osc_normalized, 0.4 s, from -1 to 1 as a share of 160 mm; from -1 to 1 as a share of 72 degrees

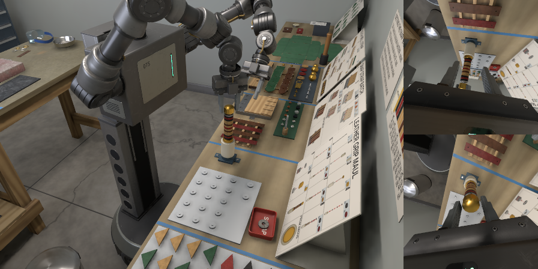R 432 7 228, 0 0 -100, 72 70 0, 43. L 432 166 205, 0 -64 -77, 100 0 0, 50. Base. Camera 852 -794 787, -45 67 -60, 84 54 -3

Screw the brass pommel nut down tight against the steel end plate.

[0.000, 0.000, 0.000, -0.001, -0.001, 0.111, 0.21, 0.000, 0.000, 0.000, 0.000, 0.000, 0.000, 0.10, 0.000, 0.000, 0.000]
